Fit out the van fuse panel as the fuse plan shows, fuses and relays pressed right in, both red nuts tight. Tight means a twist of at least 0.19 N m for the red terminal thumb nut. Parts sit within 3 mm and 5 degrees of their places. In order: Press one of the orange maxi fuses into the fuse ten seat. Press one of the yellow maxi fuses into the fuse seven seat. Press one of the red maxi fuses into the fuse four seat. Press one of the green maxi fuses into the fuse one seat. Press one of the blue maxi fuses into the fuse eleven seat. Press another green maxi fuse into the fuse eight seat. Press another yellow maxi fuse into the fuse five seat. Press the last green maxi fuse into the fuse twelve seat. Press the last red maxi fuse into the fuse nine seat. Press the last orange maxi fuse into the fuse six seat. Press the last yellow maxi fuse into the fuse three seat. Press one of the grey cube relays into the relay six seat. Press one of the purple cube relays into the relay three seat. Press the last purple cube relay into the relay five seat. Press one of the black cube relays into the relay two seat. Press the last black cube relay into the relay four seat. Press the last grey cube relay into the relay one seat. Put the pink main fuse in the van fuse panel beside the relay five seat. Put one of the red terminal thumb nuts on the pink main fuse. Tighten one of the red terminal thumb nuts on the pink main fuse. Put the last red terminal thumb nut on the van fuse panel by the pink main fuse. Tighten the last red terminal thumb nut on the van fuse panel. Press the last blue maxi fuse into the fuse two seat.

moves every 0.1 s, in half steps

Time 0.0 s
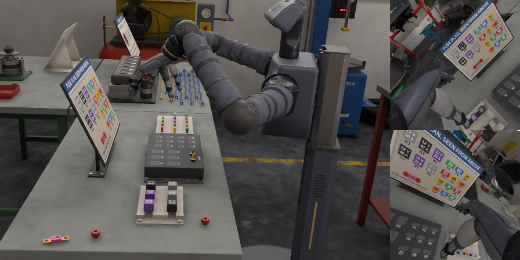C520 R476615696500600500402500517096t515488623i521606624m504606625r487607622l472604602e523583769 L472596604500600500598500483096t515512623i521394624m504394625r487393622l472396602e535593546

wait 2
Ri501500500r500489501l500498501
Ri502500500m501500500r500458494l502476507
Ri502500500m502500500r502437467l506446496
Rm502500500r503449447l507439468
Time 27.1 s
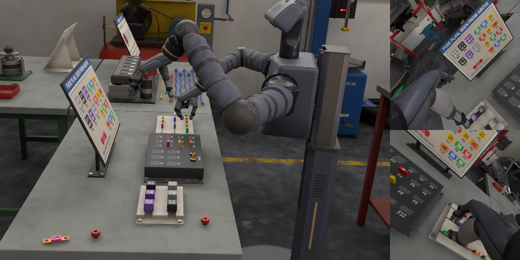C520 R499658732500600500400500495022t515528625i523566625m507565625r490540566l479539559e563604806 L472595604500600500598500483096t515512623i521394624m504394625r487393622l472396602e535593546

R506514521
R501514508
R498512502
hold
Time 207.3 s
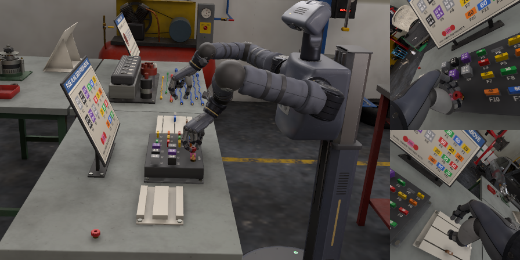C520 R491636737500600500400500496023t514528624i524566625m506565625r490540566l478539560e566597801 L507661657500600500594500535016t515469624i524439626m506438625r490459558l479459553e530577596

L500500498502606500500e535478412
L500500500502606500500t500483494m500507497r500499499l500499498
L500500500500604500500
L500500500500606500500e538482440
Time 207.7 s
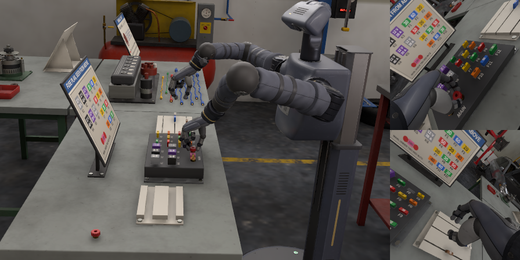C520 R491636736500600500400500496023t514528624i524566625m506565625r490540566l478539560e566598801 L507661657500600500595500467016t515469624i524439626m506438625r490458557l478458551e538574577

L500500500500594500500r499499499
L498498500502560500500
L498498500502532500500
L498498500502522500500
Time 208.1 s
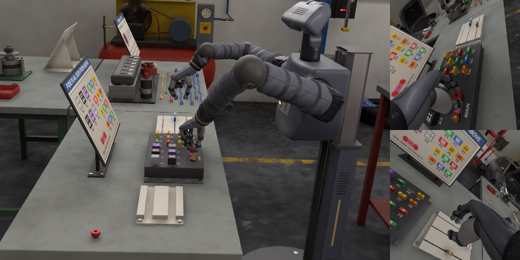C520 R491636737500600500400500496023t514528624i524566625m506565625r490540566l478539560e566598801 L507661656500600500566500425016t515469624i524439626m506438625r490458556l478458551e542569574

L498498500500520500500
L498500502500520500500e501464530
L498500502500520500500
L500500500500520498500e502460540
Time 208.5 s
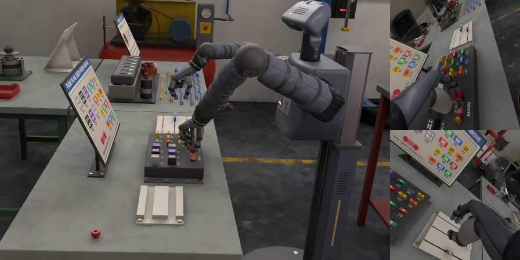C520 R491636736500600500400500496023t514528624i524566625m506565625r490540566l478539560e566597801 L507661656500600500553500415016t515469624i524439626m506438625r490458556l478458551e543562579

L498498502500520500500
L498498504500520502500
L498498502500528500500
L498500500500542500500e493628412
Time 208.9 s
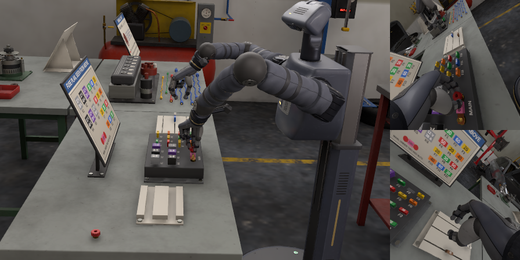C520 R491636736500600500400500496023t514528624i524566625m506565625r490540566l478539560e566597801 L507661657500600500536500407016t515470624i523440625m506439625r490458556l478458551e542567575

L498500500500552500500e495636430
L498498500500556500500t499483495i499507498m500505498r500499500e496622458
L498498500500558500500t499492498i500504499m500502499
L498500500500560500500t500501500i499500500m500499500r500501500
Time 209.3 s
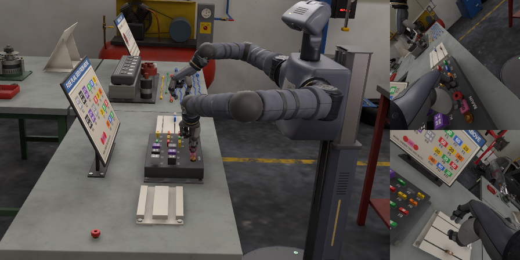C520 R491636736500600500400500496023t514528624i524566625m506565625r490540566l478539560e566597801 L507661657500600500500500400017t515470624i524439626m506438625r490457556l478458551e541591566

L498500500502530498500t500502500i500499500m500499500r500501500
L498500500500482498500t499503500i499497500m500497500
L500500500498452500500t499503500i500496500m500496500e513454489
L502498500500444500500t499504500i500493500m500494500r500501502l500501502
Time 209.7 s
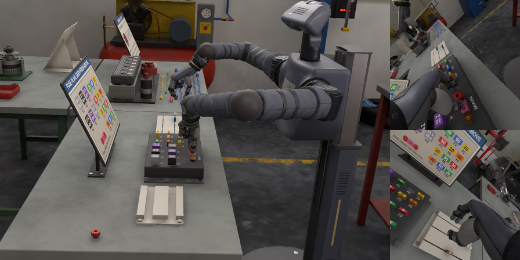C520 R491636736500600500400500496023t514528624i524566625m506565625r490540566l478539560e566598801 L506661657500600500509500400025t515475624i523435626m506435625r490458556l478458551e541591566

L502498500500446500500t500502500r500501504l500501503e509432507
L500500500500448500500l501502506
L500500500500450500500r500501506l500501504e504434522
L504500500500452500500l500500503e503468512
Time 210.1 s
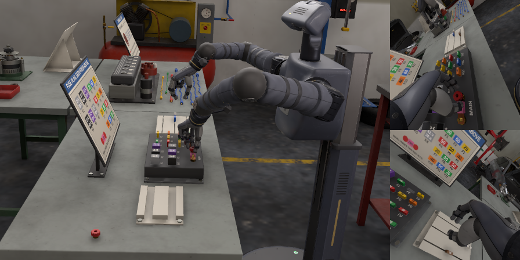C520 R491636737500600500400500496023t514528624i524566625m506565625r490540566l478539560e566597801 L506661657500600500546500411030t515476624i524430626m506431625r490460562l478460556e542576569

L504500500500454500500r500500504l500500502
L500500500500452500500r500500502
L498500500500448500500r500500502
L498500500500432500500l501500501
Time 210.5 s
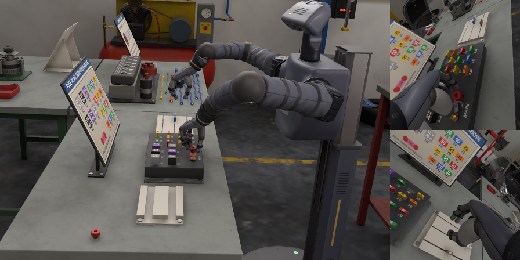C520 R491636736500600500400500496023t514528624i524566625m506565625r490540566l478539560e566598801 L507661656500600500576500435030t515476624i524430626m506431625r490460565l478460558e542579568

L498498500500414500500e473530531
L500498502500402500500
L500500502500396500500l500501501e456514579
L500502502498394500500
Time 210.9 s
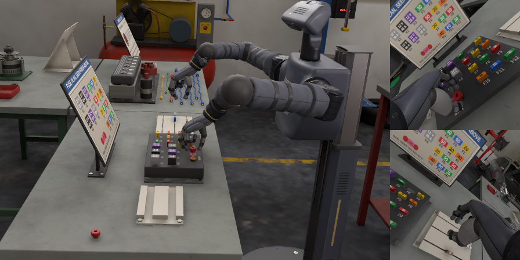C520 R491636736500600500400500496023t514528624i524566625m506565625r490540566l478539560e566597801 L507661657500600501600500493030t515476624i524430626m506431625r490460566l479460559e535584578

L500502500498394500500e461514594
L502502500498392498500
L502500500498392498500t500497500i500504499m501502500e474526583
L502500500498394498500t500495500i500507499m501504500
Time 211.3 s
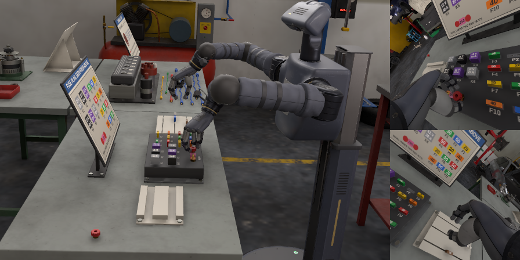C520 R491636737500600500400500496023t514528624i524566625m506565625r490540566l478539560e566598801 L506661657499600501575500566029t515476624i524431626m506432625r490460566l478461559e528588597

L502502500498396498500t500495500i500506500m500504500e487520566
L502502502500408498500t500495500i500504500m500505500
L502500502500428500500t500496500i500504500m500505500
L502500500500478498500t500495500i500501500m500499500
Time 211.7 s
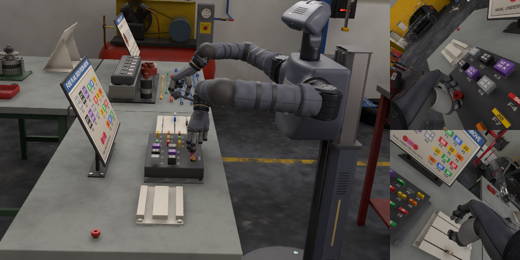C520 R491636737500600500400500496023t514528624i524566625m506565625r490540566l478539560e566597801 L506661657499600500515500599019t515470625i524437626m507436626r490460566l478461559e526594607

L502500500500532498500t500498499i499502499m500502499e503482490
L502500500500572500500t501491497i499505498m500505498r500500498l501500499
L502500498500594500500t501486495i499508497m500508497r500500497l501500497
L500500498500604500500t501483495i499509498m499509497e514464440
